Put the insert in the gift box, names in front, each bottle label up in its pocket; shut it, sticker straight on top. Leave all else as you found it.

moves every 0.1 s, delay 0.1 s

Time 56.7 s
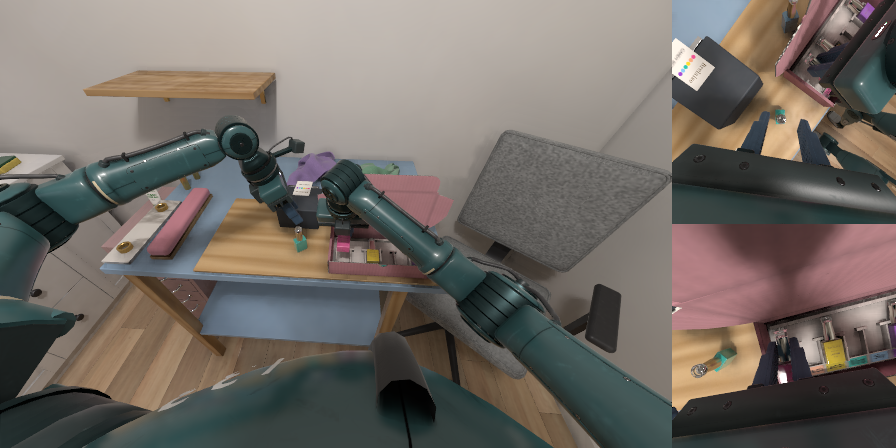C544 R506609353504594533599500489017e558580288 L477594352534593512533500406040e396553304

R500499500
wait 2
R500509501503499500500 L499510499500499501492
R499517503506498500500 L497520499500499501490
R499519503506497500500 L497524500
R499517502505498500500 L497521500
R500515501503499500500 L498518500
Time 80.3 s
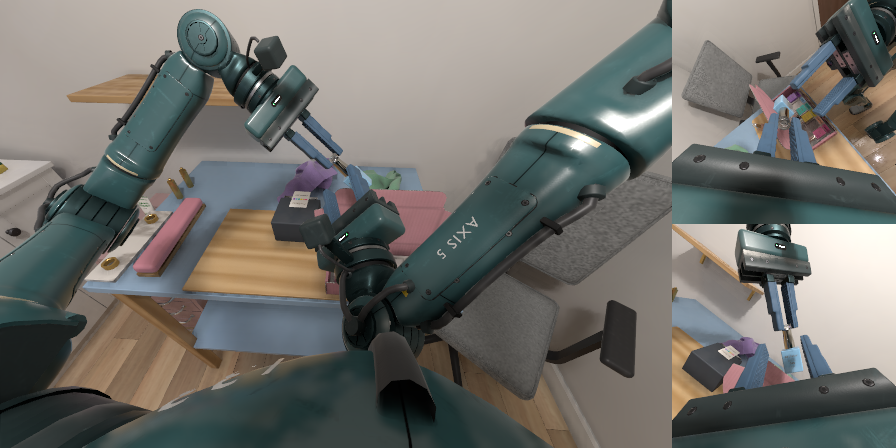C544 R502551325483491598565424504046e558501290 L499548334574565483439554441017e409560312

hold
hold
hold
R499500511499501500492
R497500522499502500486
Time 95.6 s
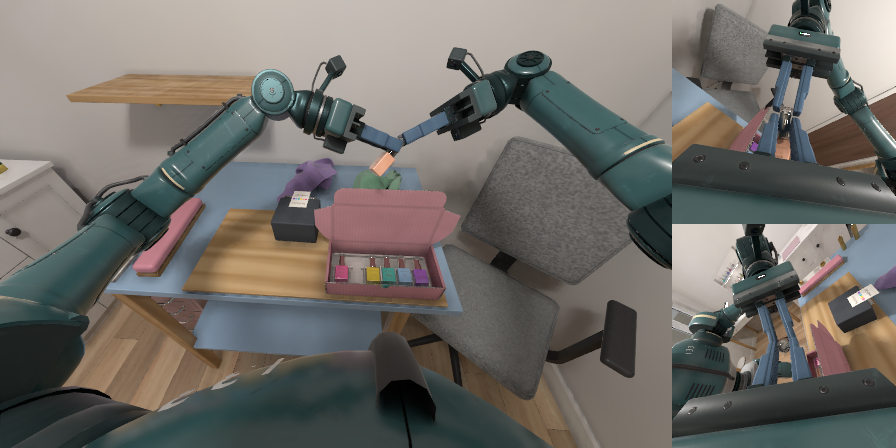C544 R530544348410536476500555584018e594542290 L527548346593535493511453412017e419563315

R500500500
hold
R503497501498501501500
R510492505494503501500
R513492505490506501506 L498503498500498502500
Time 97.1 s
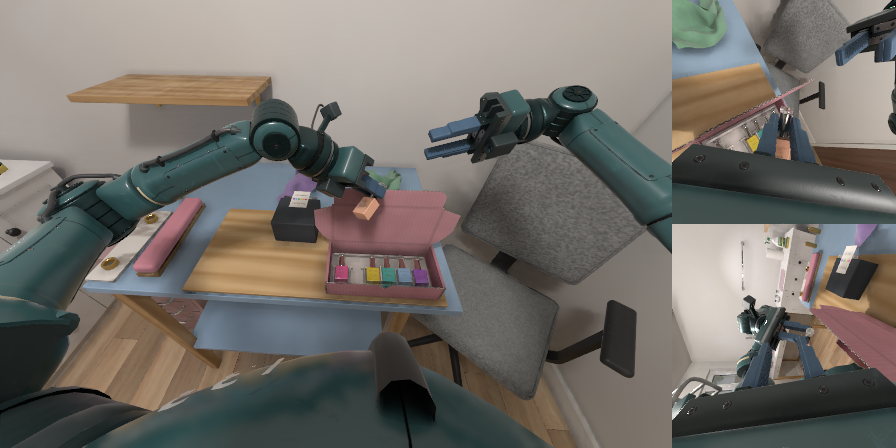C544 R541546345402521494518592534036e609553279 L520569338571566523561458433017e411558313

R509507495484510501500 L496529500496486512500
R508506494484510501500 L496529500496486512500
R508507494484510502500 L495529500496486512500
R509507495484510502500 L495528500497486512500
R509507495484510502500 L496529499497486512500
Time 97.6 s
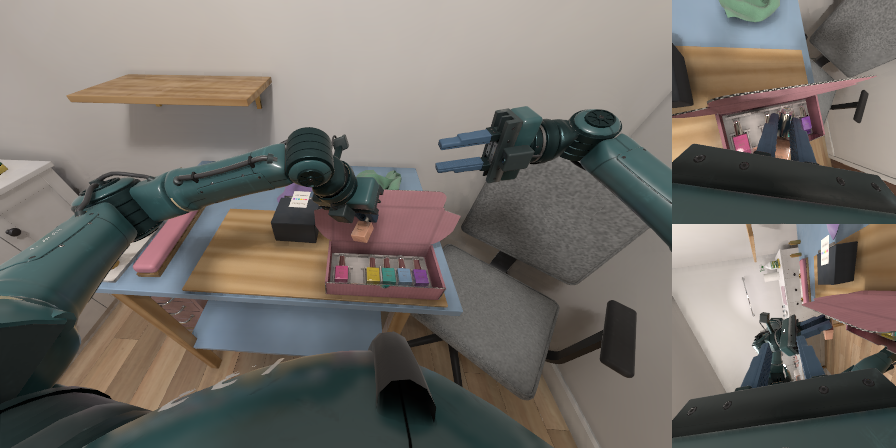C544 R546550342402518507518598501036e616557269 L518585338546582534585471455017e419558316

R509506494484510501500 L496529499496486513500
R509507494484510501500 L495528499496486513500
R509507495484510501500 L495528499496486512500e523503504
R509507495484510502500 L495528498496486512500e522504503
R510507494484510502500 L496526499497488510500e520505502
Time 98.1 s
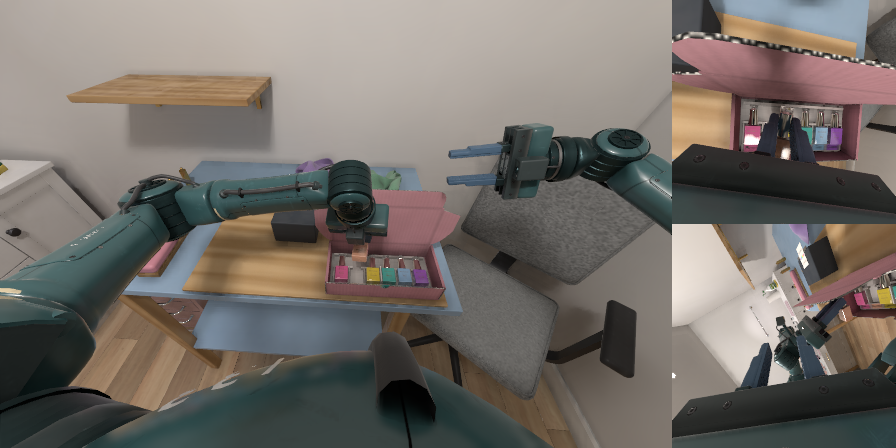C544 R551553339404519520512594468036e623557259 L515601337516592536598490481017e431561319

R510508494484509501500e510492483 L497523499498491507500
R509507494484509501500e509490485 L498516499499495504500
R509507494484510501500 L499507499499498502500
R510508494484511501500
R510507494484510502500
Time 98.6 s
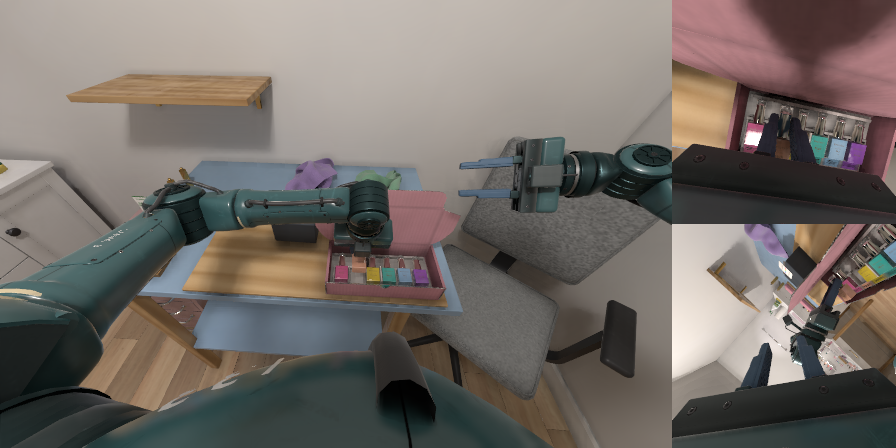C544 R556557336408525531501580440036e628553249 L514609337502594534600500493017e438563319

R509507494484510502500
R509508494484510501500
R510508494484510501500
R510508494484510501500
R510508494484510501500
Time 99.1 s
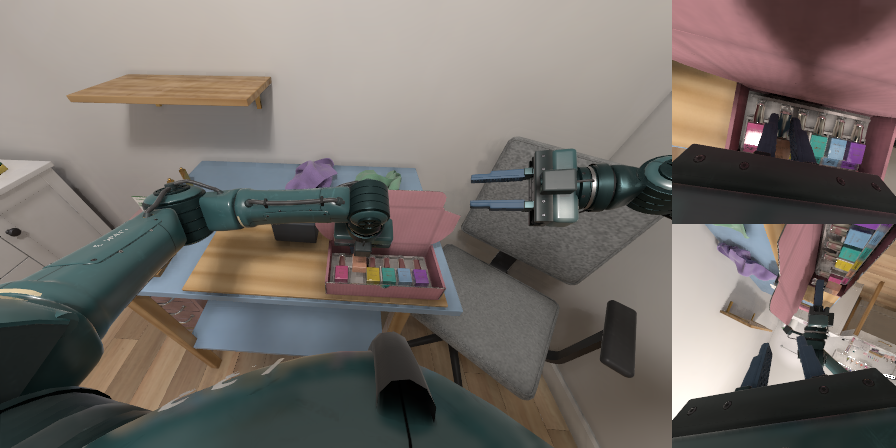C544 R561561333414532539485558420036e632549241 L514609337503594534600500493017e438563319

R509508493483510501500
R509508493484510501500
R509507494485509501500
R508507495487508501500
R507506495489507501500
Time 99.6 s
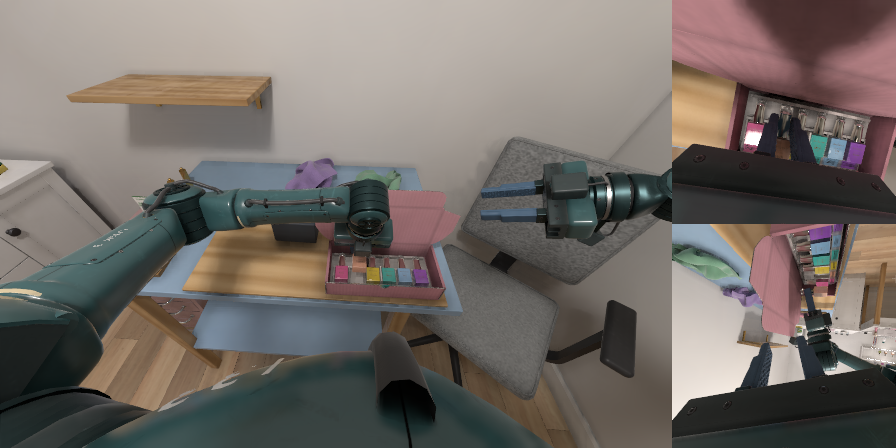C544 R566566329420542543469532411036e633546235 L514609337503594534600500493017e438563319

R504504496493504501500
R502501499497502500500
hold
hold
hold
L500508501504500500500
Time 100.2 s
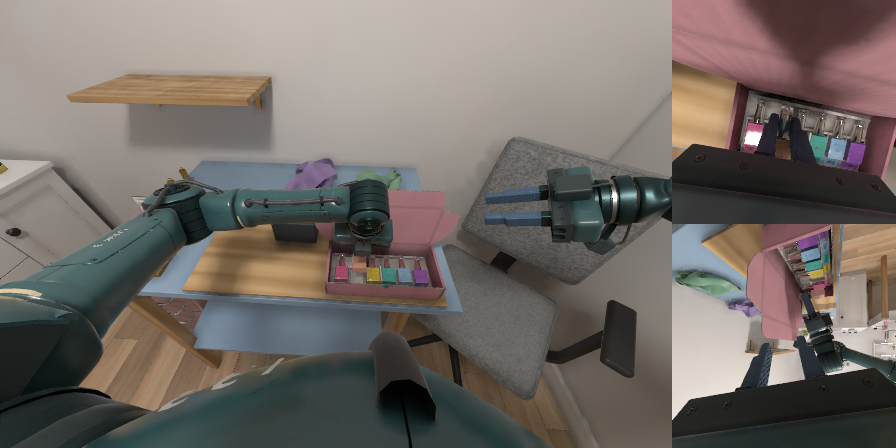C544 R568567328423546544463523410036e634545233 L514609337503594534600500493017e438563319

L499516502507500500500
L499519502507501500500
L499517502506501500500
L499514500504500500500
L500511499
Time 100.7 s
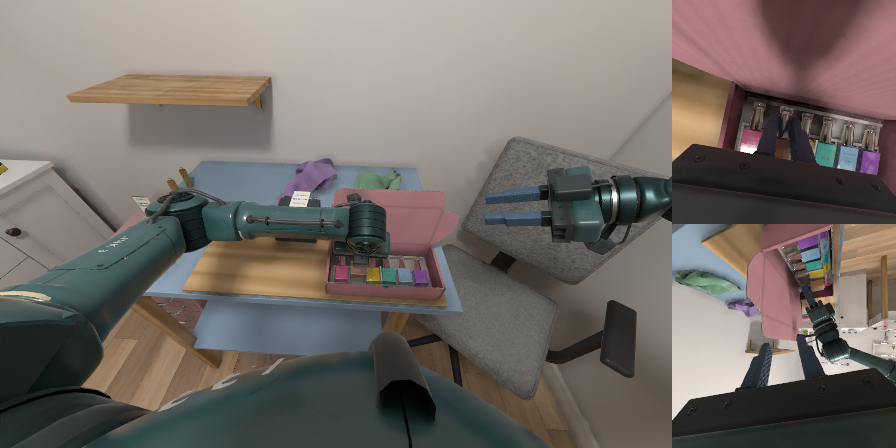C544 R568567328422546544463524410036e634545233 L514617338503590543600501492017e437567318

L500508498
L500506499499500500500
L500506500495500500500
L500507500491500501510
L500504500493500501507
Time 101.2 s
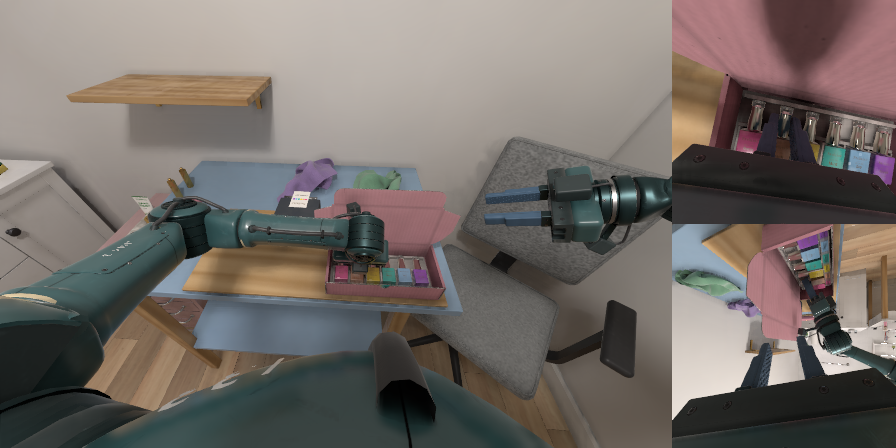C544 R568567328422546544463524410036e634545234 L514621338503591541600500493017e437569317

hold
L500500500
hold
hold
hold
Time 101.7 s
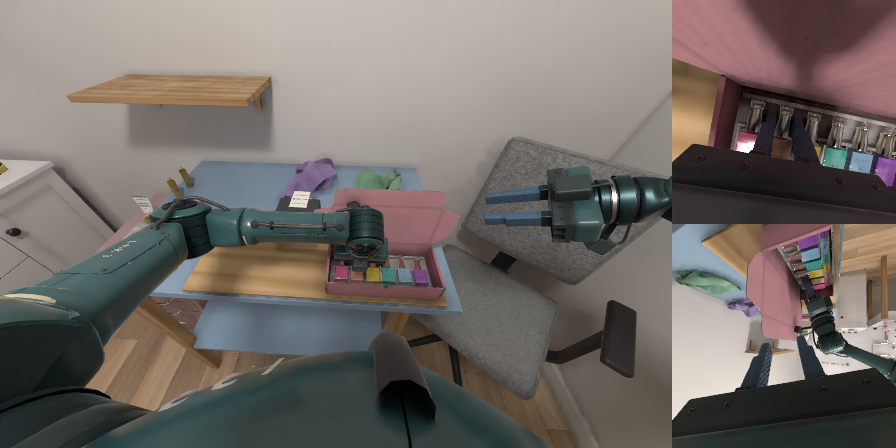C544 R568567328422546544463524410036e634545233 L514622338502593536600501493024e438569317

hold
R498501506499496500500 L500487497501501500500
R495501513498491501500 L499473493501503499512
R492502520497488501500e490503539 L493464491501509498500e485482505
R491503524496486500497 L486462489502514498500e474479503
R489504525496485500500 L482464489503517498500
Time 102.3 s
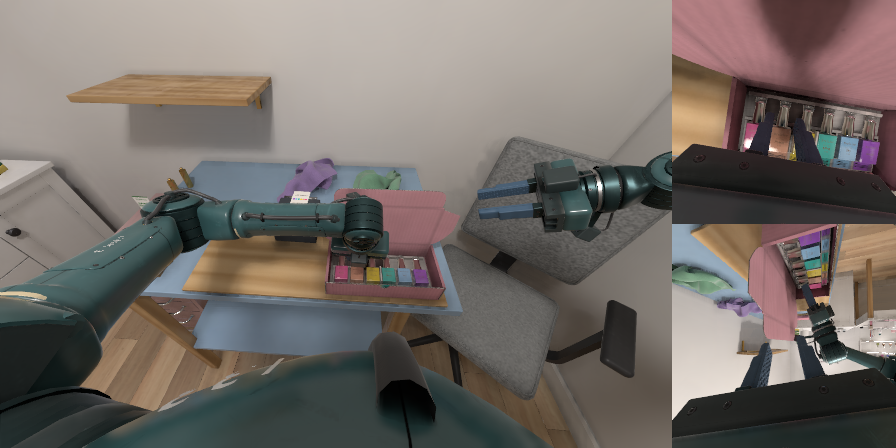C544 R566567333418546533473521406036e631546243 L512612335506593537599499486033e434565318

R486506523497486501500 L480471491503518498500
R480509517499490501500 L479475491503519497500
R475512511500495500500 L479476491503519497500
R476513505 L479476491503518497500
R481511503503501499475 L480477492503518497500
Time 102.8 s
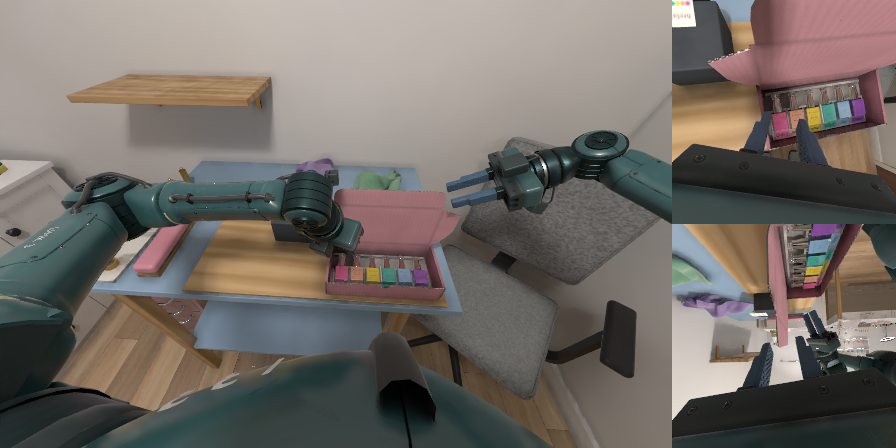C544 R557572344412546513494517402033e622549264 L502596329524590538588496453036e415557315

R489507499514501499500 L480477492503518497500
R496503495524500499500 L481478494503518497500
R500503493529500499500 L483482498503519498500
R500504493530500499500 L485487503503519498500
R500505494531500499500e509513475 L487492510503518497500
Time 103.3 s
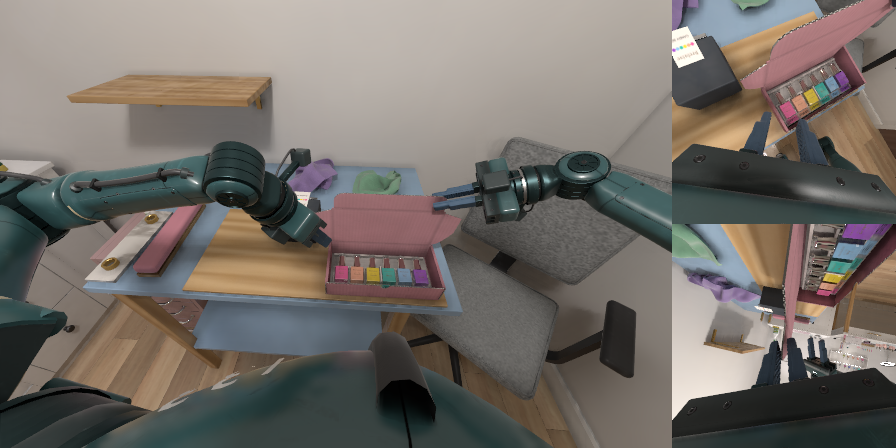C544 R551575343413542527494545411008e624554258 L491585326541586532567496426036e395550304

R499506495531500498500 L489496516503518497500
R499508496530500498497 L492501522503519497500
R499509497530499498500 L494505526503519497500
R499507498531499499504 L495507529504518497500
R499505498524500499500 L497506522503514498500
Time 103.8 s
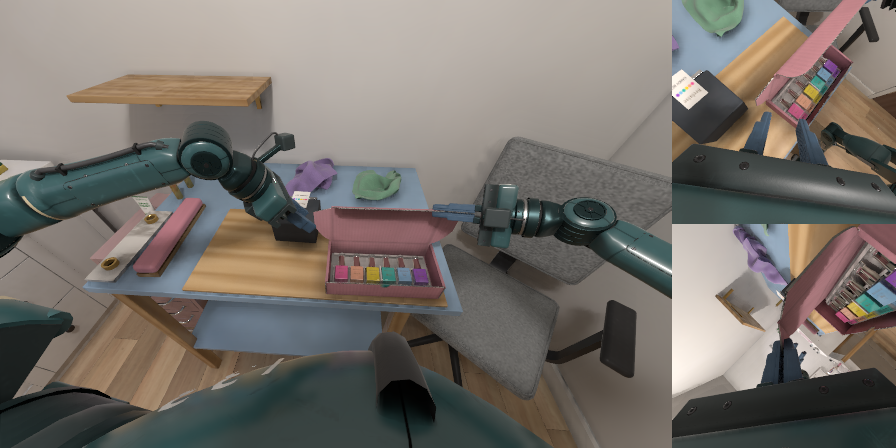C544 R551578340414524546497586450003e627564246 L486583335555581519537497407036e387549297

L499503510
R500502500502500500500 L500501502
hold
hold
R500500500500500500500
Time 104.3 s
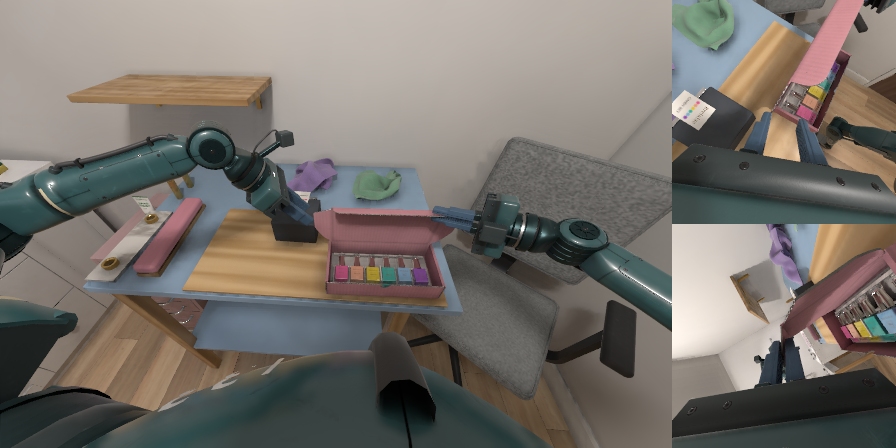C544 R551579339415514550498595470006e625570242 L485584341559580514525499403036e388550297

hold
hold
hold
hold
R500503501508500500500 L499501505500503499500
R500505501516500499500 L499502510501506499500
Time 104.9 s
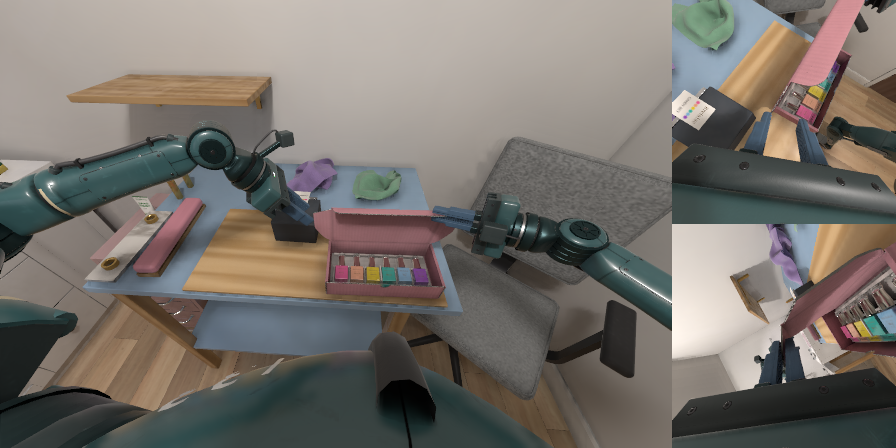C544 R551579339415514550498595469006e626570242 L485584341559580514525499403036e388550297

R500506500519500499500e486530491 L499503512501507499500
R499507500520500499500 L499503511501507499500
R499508501524500499500 L500502507
R499508502528500499500e469542495 L500501503
R499509502530500498500e464542498
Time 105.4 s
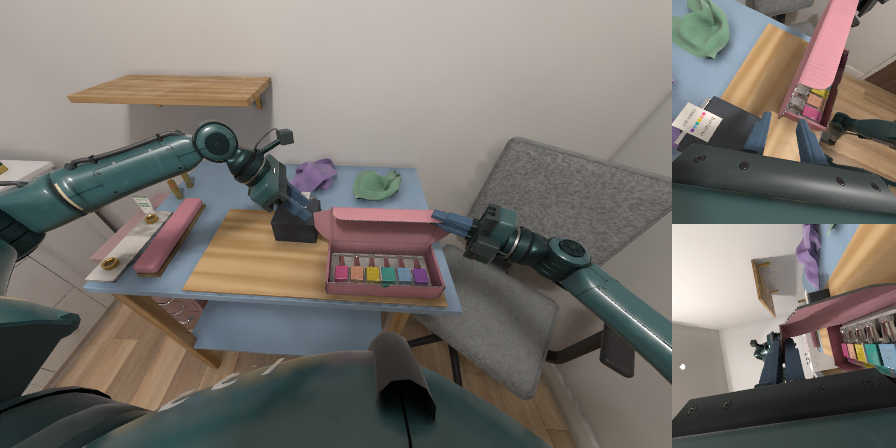C544 R551582339415498552500600505006e618584239 L485586346562578509515500401036e390552299

R499508502525500499500e470529501
Re485512502
R499501500503500500500
R499501500
hold
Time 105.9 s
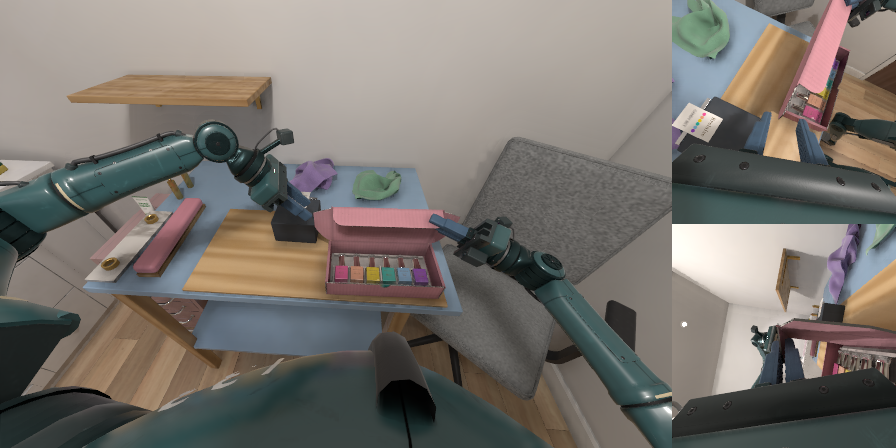C544 R551584340415482549502593537006e607596238 L485586346561578509515500401036e390552299

R500500500
hold
hold
hold
hold
R500502502508500500500
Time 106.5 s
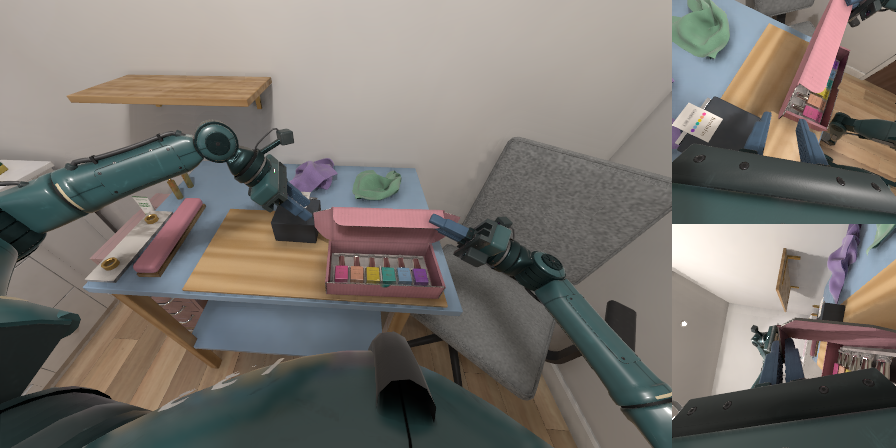C544 R551584340415482549502593537006e607596238 L485586346561578509515500401036e390552299

R500504503516500499500
R499506503518500499500
R499505502518500499500
R499504502518500499500
R499504503516500499500
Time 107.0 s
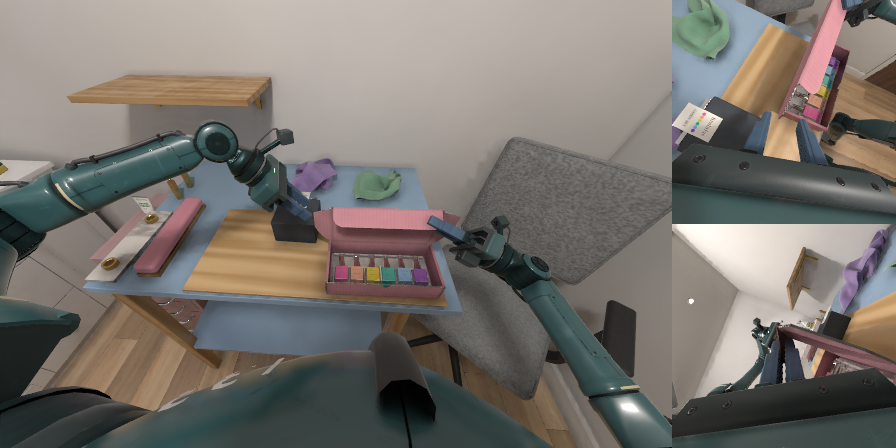C544 R551586341414472543503581559006e599601242 L485586346561578509515500401036e390552299

R499502502509500499500
R500500501501500499500
R500498499488500500500
R501496497475501501530e525489483
R501494496466501502500e536480481
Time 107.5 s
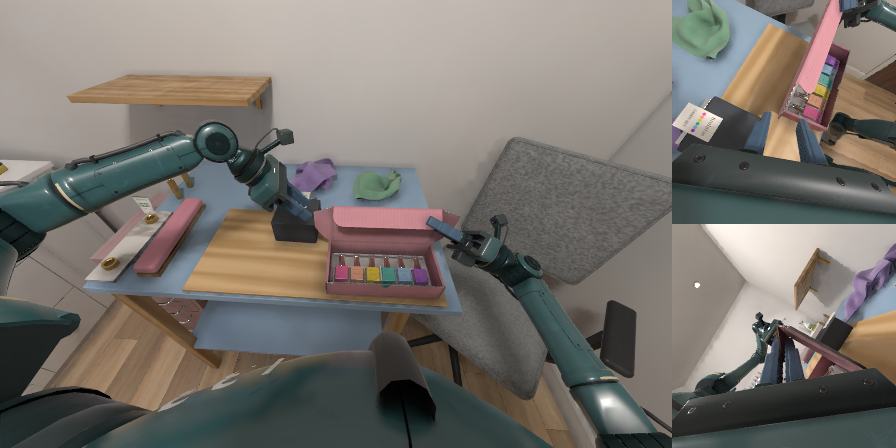C544 R551586341414470541504576565006e597602244 L485586346561578509515500401036e390552299

R502493495462500502500
R507494493469500502500
R514496491481500501500
R522500486493500501500
R528503483502500500500e502501480
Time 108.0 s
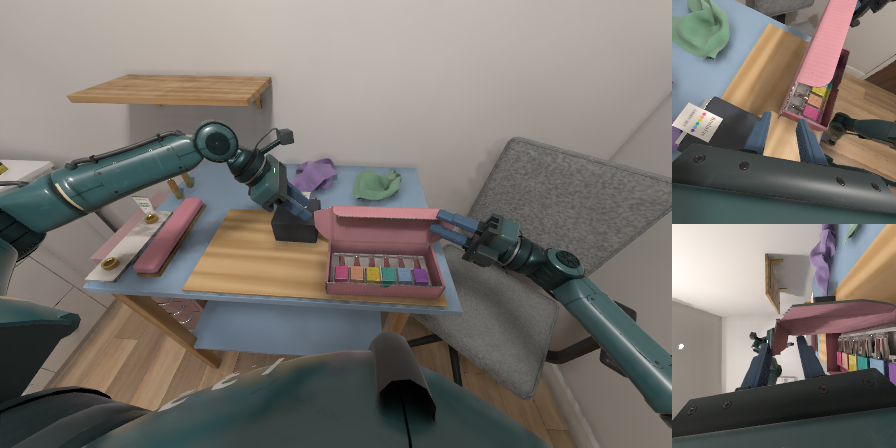C544 R553583338415492552501598518036e614590235 L485586346561578509515500401036e390552299

R522503485507496495500e500502489
R514500490509493489500 L500501500
R511498491512490484500
R512498489515488481500
R512499491515487479500
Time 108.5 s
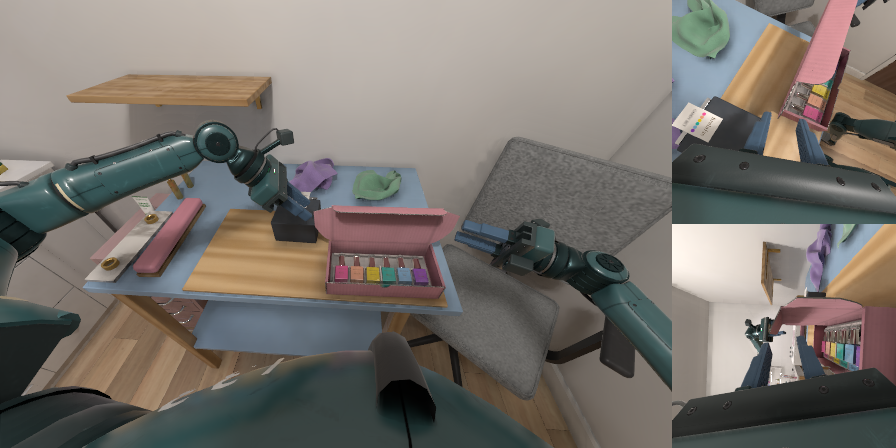C544 R564583330410500544514595528036e617587231 L485586346561578509515500401036e390552299

R511499495515486478500
R508500501515486479500
R505502505515486479500
R504502508515486478500
R504502511515487479500
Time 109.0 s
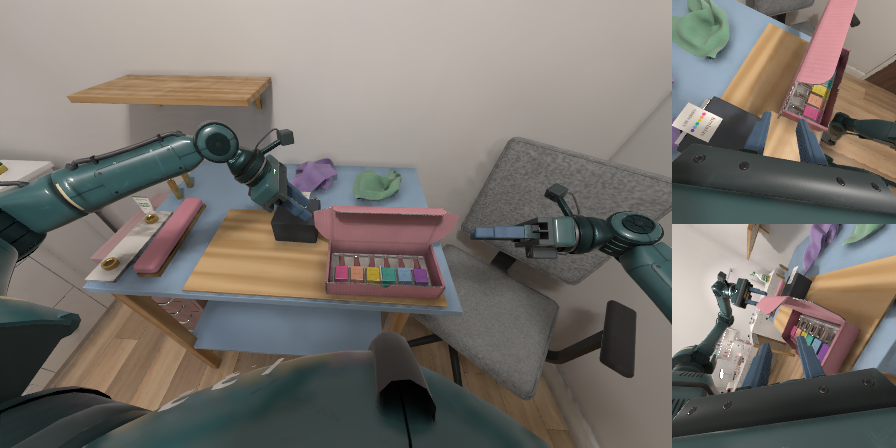C544 R569583329407528524537572559036e620580242 L485586346561578509515500401036e390552299

R503502512515487479500
R503502513515487478500
R504501513516487478500
R504501514515487479500
R505502514515487479500
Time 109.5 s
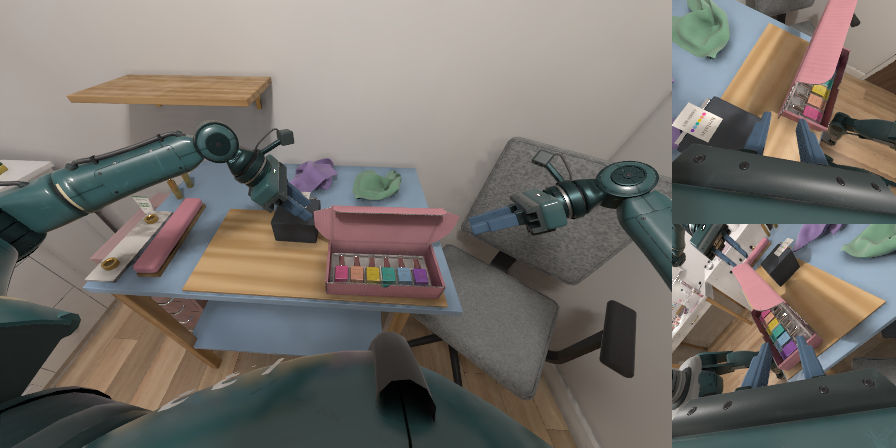C544 R571584335420558515541534585036e618573255 L485586346561578509515500401036e390552299

R504501513514488480500
R504501511511490484500
R503500508508493489500
R502500504505497494500
R500500501502499498500
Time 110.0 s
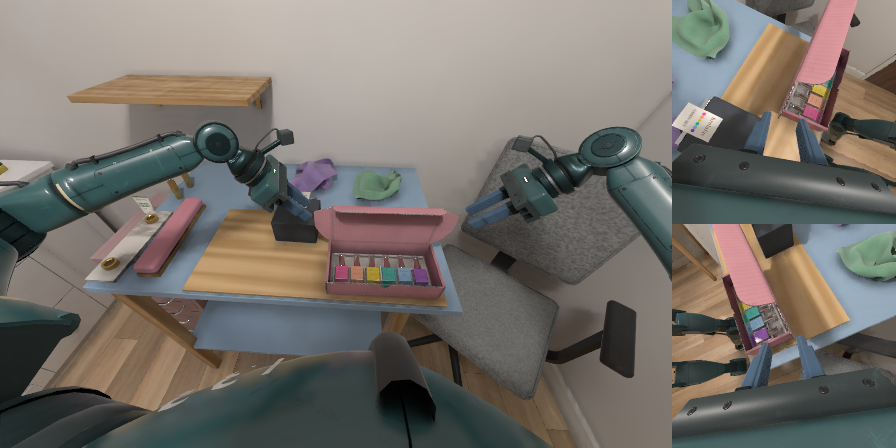C544 R573585342439578516528502596036e617568263 L485586346561578509515500401036e390552299

hold
hold
L500500501
R500500502 L500500502 B498500500
R500500505 L500500505 B496499500
R500500508 L500500508 B492499500
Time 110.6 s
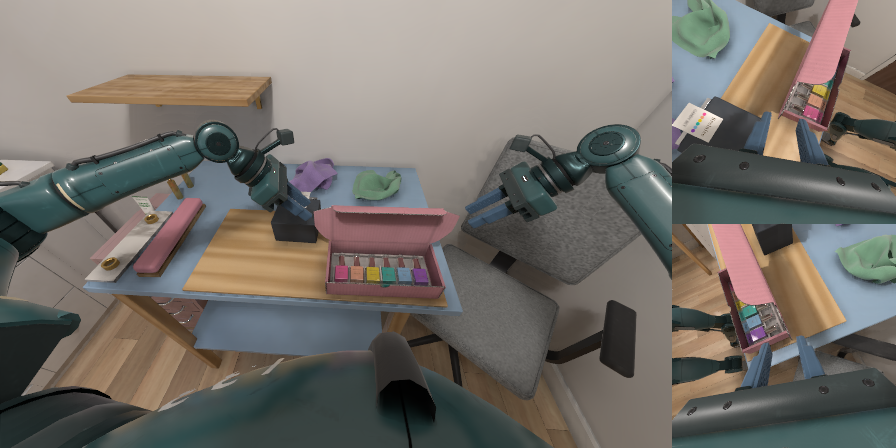C544 R573585342440578517527500596036e616567263 L485586347561578509515500401036e390552299

R501500510 L501499510 B490498500
R500499512 L501499512 B488498500
R501499513 L501500513 B487498500
R501500514 L501501514 B486498500
R501500514 L500500513 B486498500
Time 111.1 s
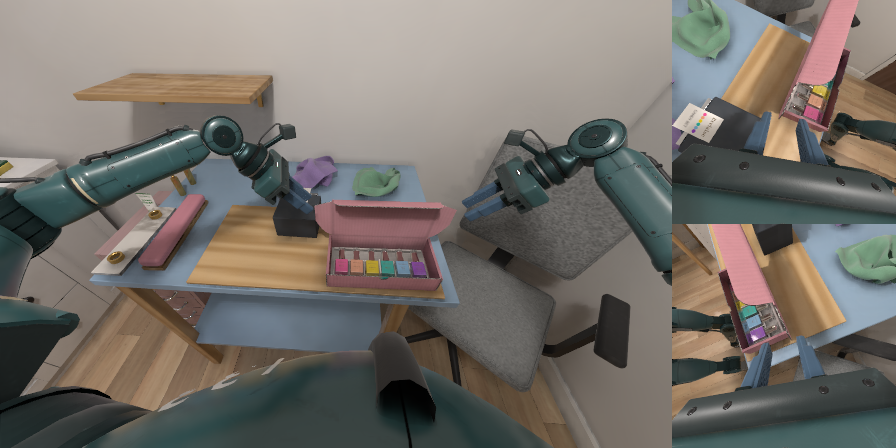C544 R574585348440578517527500596036e613566268 L485586352562578509515500401036e393553302

R500500512 L500500512 B488498500
R500500510 L500500510 B490498500
R500500508 L500500508 B492499500
R500500505 L501500505 B495499500
R500500502
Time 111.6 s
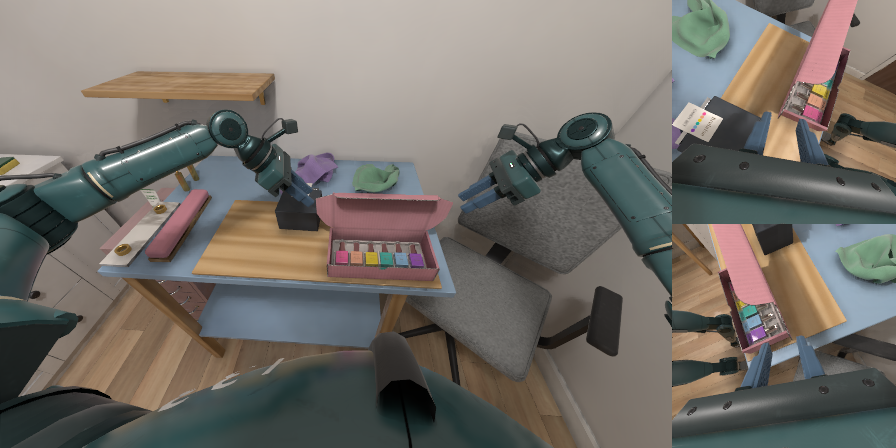C544 R574585354440578517527500596036e610564273 L485586358561578509515500401036e396553304

L500501501
hold
hold
hold
hold
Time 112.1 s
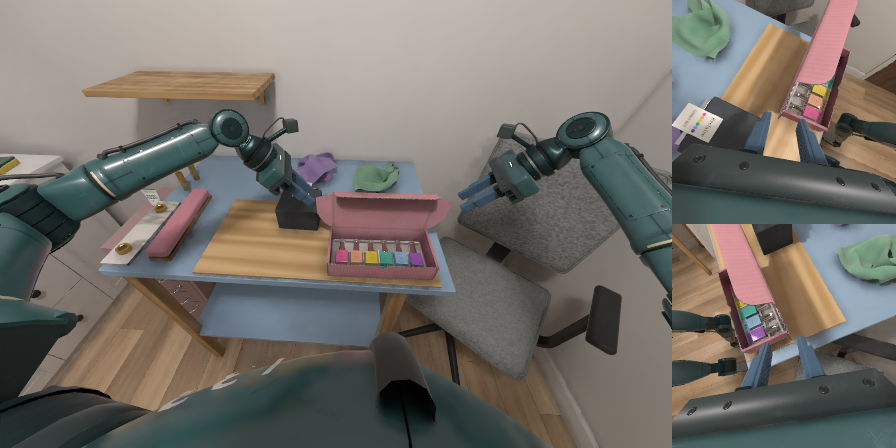C544 R574585355440578517527500596036e609564274 L486586359562578509515500401036e396553305

R496507503501498500500 L503508500501501500500
R492514505502496500494 L506515499502502500494
R489518505 L509519500502501500500
R488517504501500499500 L511518500
R488516503501501499500 L511516501501499500500
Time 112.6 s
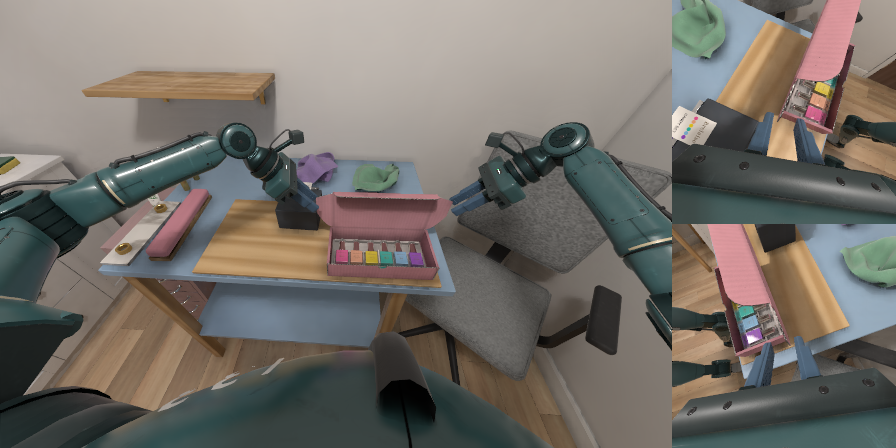C544 R570591356440578516524498597030e607566275 L489592359562578510514502401030e397556305

R490513502500503500479 L510512501500497501479
R494507500500509499500 L506507499500491502500
R497502497500515498500 L503502496500485502500
R499500496500518498500 L501499495500482501500
R498500496499518498500 L501499496499482501500
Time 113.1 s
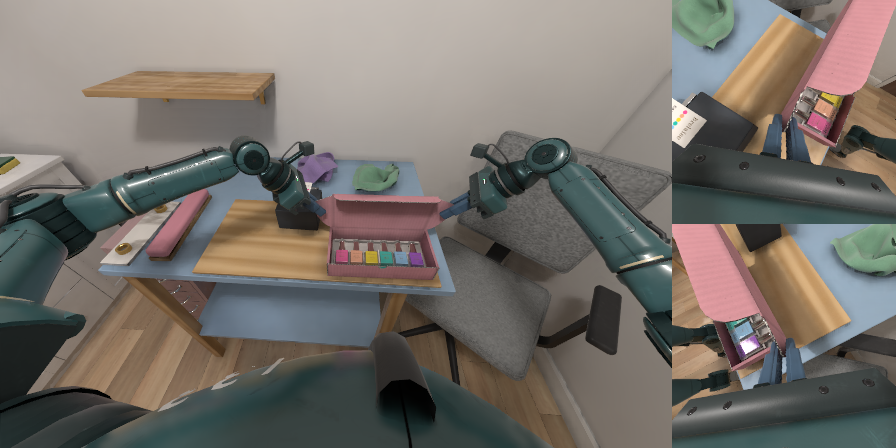C544 R567595356445580526539497592008e608570272 L492597358557580520530503404008e399557305

R498500497499518498497 L502500497498482502500
R498499497499518499500 L503500496498482502500
R498500497498519499507 L503500496499482502500e504498504
R498499497498519498500 L503500496499482501500e508498506
R497499497498518498500 L503499497498482501500
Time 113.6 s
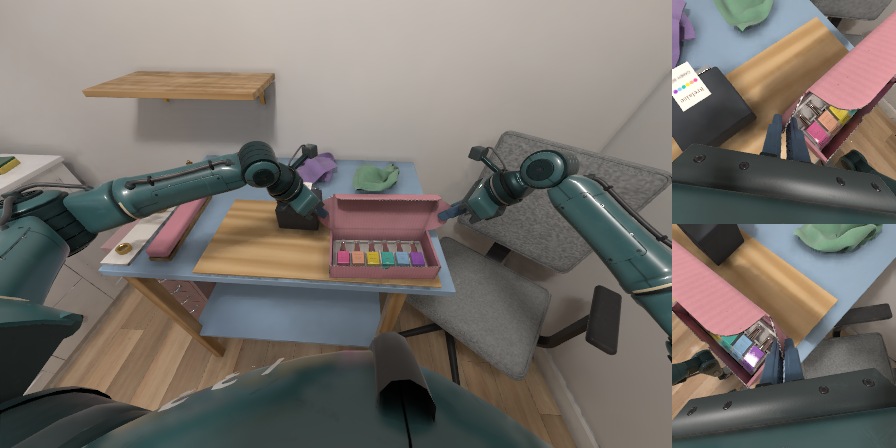C544 R565595355459582540568498573008e612573266 L493597356544582536560502420009e400557306

R496500497498518499500 L504499497498482501497
R496501498498518499500 L504499497498482501500
R496500498498518499500 L503499498498481501504
R496500498498518499500 L503499498498482501500
R496500498498518499500e496499506 L504500498498482501500
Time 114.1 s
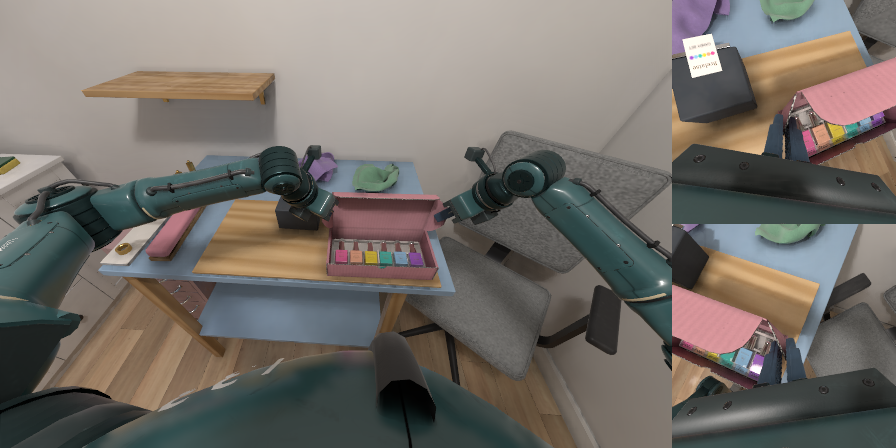C544 R564595353477585548589498546008e611574265 L495597355528585545583501445006e406558310

R496499499497518500500 L504500498497482500500
R496499499497518500500 L504500498497482500500
R495500499498518500500 L504500499497482500500
R496500499498517500500 L505500499497482501500e520499509
R496499500497517500500 L505500499497482500500
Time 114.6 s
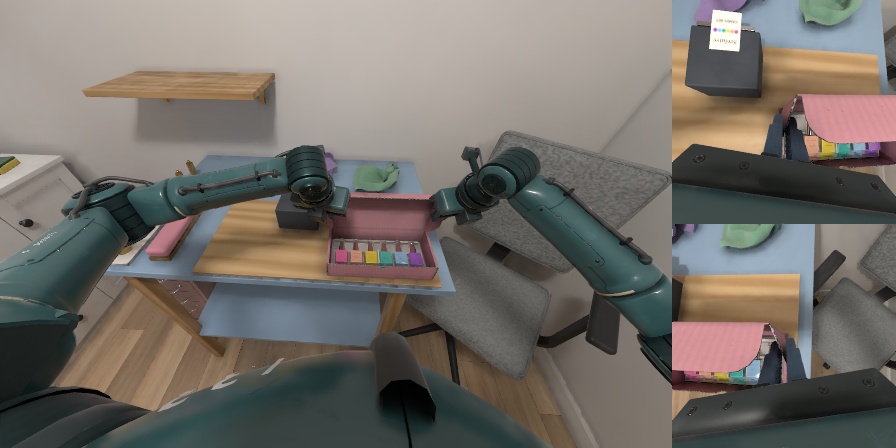C544 R562595353493587549599500513008e608574269 L497596354512587548597500476006e416560315

R496499500497518500500 L504500499498483500500
R495500500498518500500 L504501499497483500500
R496500500498517500500 L504500499497483499500
R498500501498511500500 L503500500499489500500
L501500500500497500500
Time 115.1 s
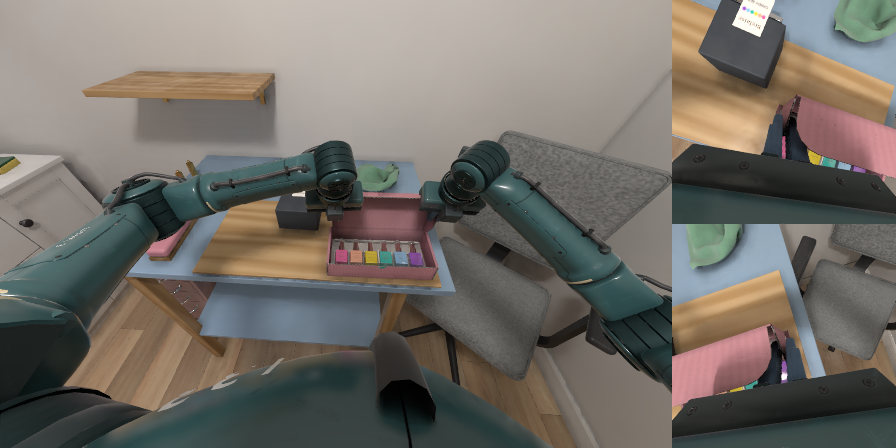C544 R560595352508589544598500482008e601575275 L499596354497589545600499508006e427560318

R500500500
R500500500500499500492 L500500500500500500494
hold
R500500500500500500500
hold
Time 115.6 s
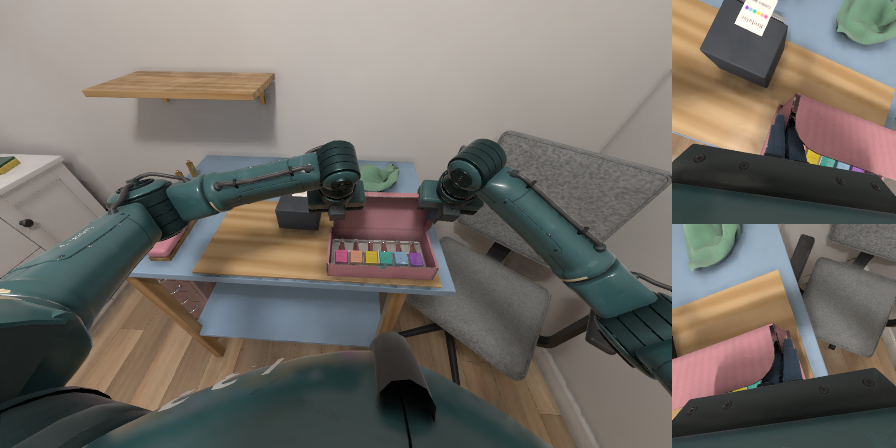C544 R559595353508590544598501481002e600575276 L499596354496589545600500509002e428560318

R502500499501501499500 L499501499501500500500
R502502496507500499500 L499502496507500500500
R502504493513500499500 L499504493513500499500
R502506491516501499500 L499505491516500499500
R501506491516501498500 L499506491516500499500
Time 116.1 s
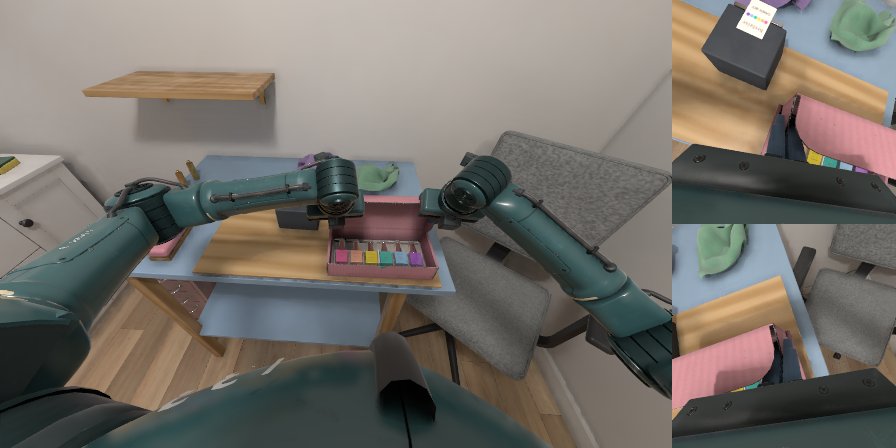C544 R559596351508583555598503482001e602578272 L499598352497583556600498508001e426562318

R501507492516501498500 L499506492516499499500e497506497
R501508492516501499500 L499506492516499499500e499505498
R502508492516501499500 L499507493516500499500
R502509493516501498500 L499507493516500499500
R501509493516501499500 L500507493515499499500
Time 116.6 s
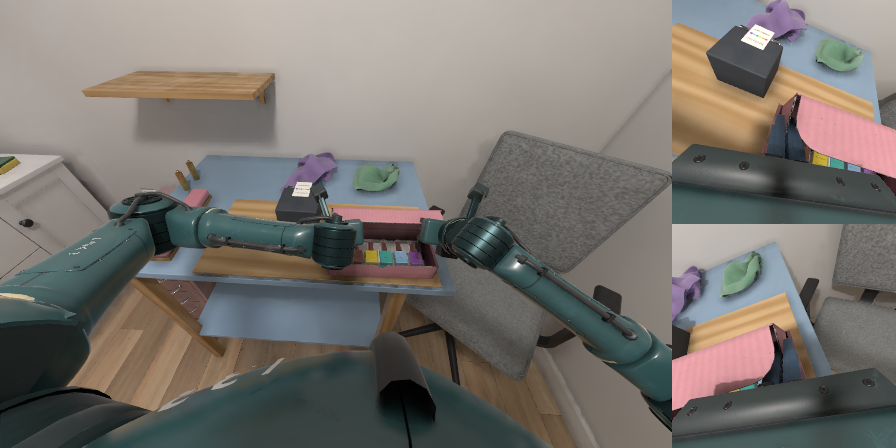C544 R559599346509562578598507483001e608585258 L499601347499561579600494506001e425566316

R501510493516501499500 L500507493515499499500
R501510494516501499500 L500508493515500499500
R501510494514501498500e501509479 L500508494514500499500
R501507496509501499500 L500504496509500499500
hold
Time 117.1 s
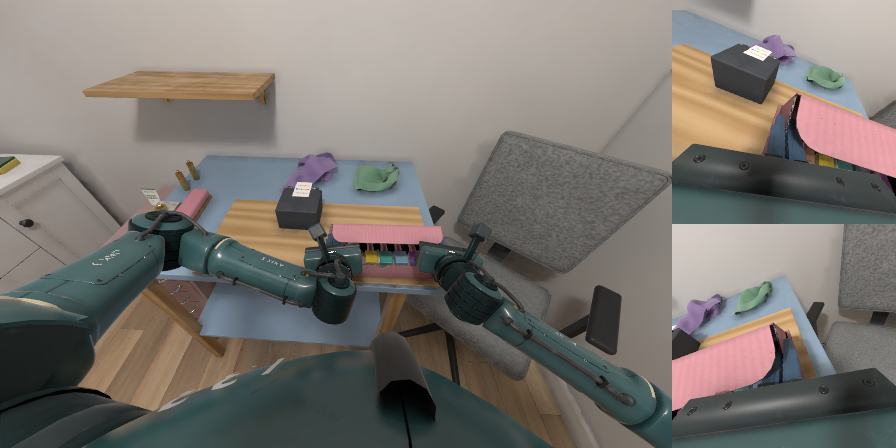C544 R559604343510537592598510485001e610591245 L498606344499537593599491505001e428573314

hold
hold
R502503499499501498512 L500499500
R502503497499502498500
R500497488
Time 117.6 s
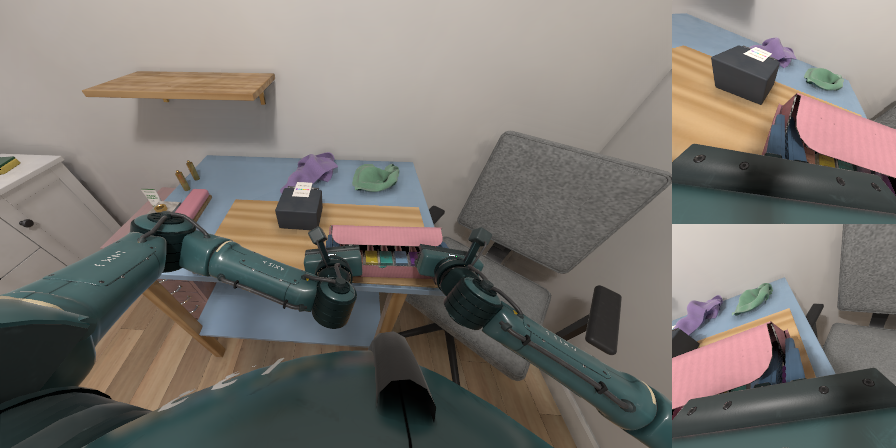C544 R559605343511536592598509485011e610591244 L498606344499536593599491505001e428573313

R497491477
R496487468
R497485466499500500500
R506486476496498501500e516485491
R515487489491497502500
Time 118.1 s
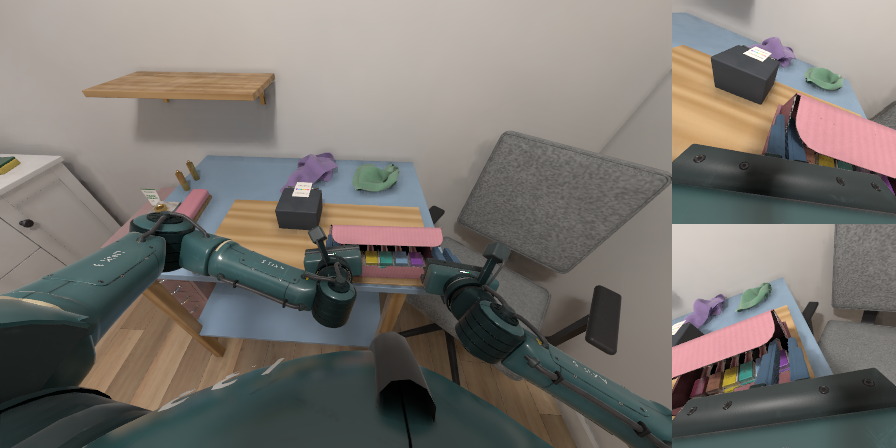C544 R558599329511538592598509484013e612591238 L498606344499536593599491505001e428573313

R522485497487495503500
R521482501484493504500
R509480510483493504500
R495480521482493504487
R487481527482493505500
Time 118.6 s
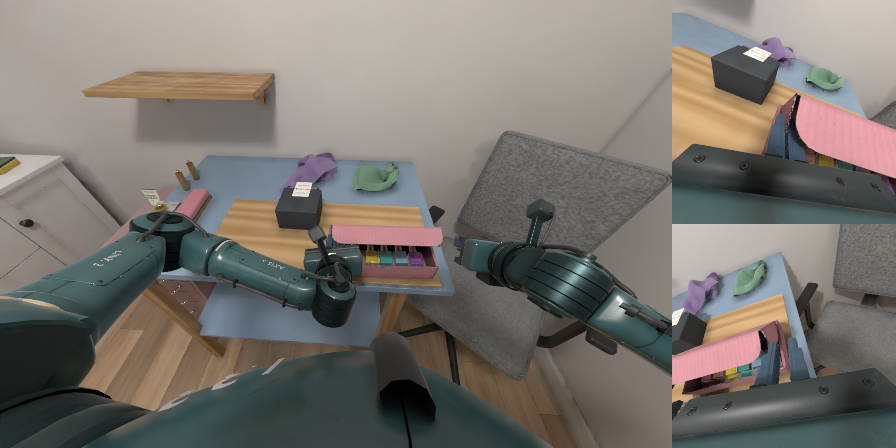C544 R566590330499561579599512492013e623575240 L498605344499536593599491505001e428573314

R484483528482493505500
R481491525482492504500
R479502522482492504500
R478515519483493505500
R477523516484494504500
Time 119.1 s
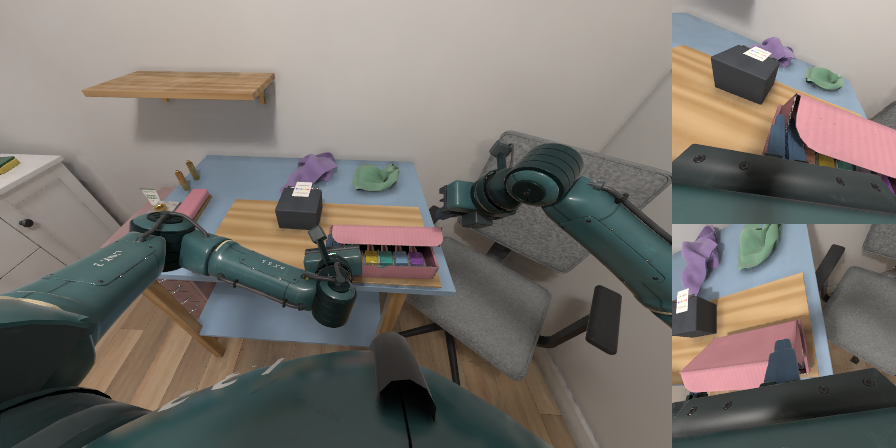C544 R556585344483583554598519501000e614571264 L498605344499537593599491505001e428573313

R480522512487495503500
R486517508490496502500
R493509504
hold
R500500500500500501500
